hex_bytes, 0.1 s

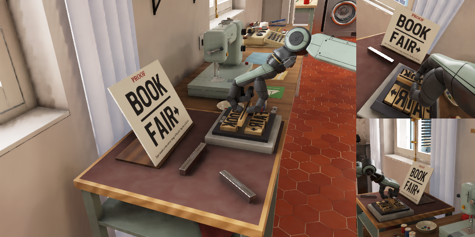R 183 407 844, -14 97 -18, -91 -6 40, 1, tips 23 40 130, 25 67 131, 8 54 77, -13 51 69. Base. Camera 484, -3 44 90, 100 6 0

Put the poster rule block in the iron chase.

7FA7FD806800800800FED8037F280780080080080080080080080D7F2800800800
